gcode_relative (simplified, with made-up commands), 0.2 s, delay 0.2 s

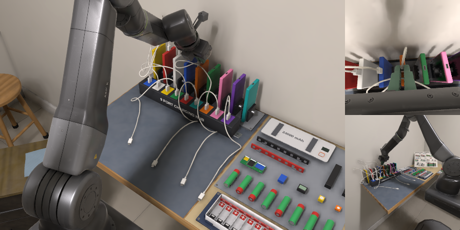R 738 115 179, 58 0 -82, -1 -100 0, 6. Base. Camera -119 -424 836, 58 46 -67, 60 -80 -2

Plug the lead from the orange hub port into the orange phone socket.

G91 G1 X0.3 Y-0.4 Z-5.6 A0.0 B0.0 C0.0 S0.4
